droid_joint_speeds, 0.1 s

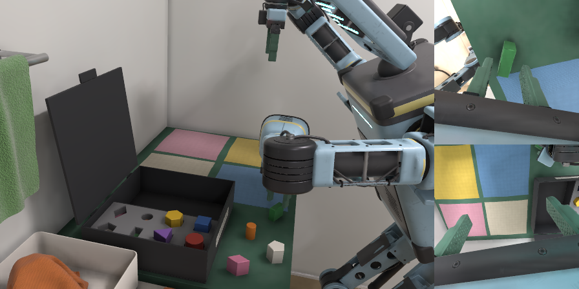R joints 161 33 -90 94 -50 109 -111, 405 -149 443, 0 0 -100, 0 100 0, 110. L joints 117 16 -101 119 85 -80 -25, 353 16 60, -1 0 -100, 79 -62 0, 40. Torso joints 399. Base. Camera 509 960 629, 3 -92 -40, -100 -6 6

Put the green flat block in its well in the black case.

[0.00, 0.00, 0.00, 0.00, 0.00, 0.00, 0.00, 0.00, -0.14, -0.03, -0.11, -0.07, -0.17, 0.07, 0.00, 0.63, 0.000, 0.000, 0.000, 0.00]
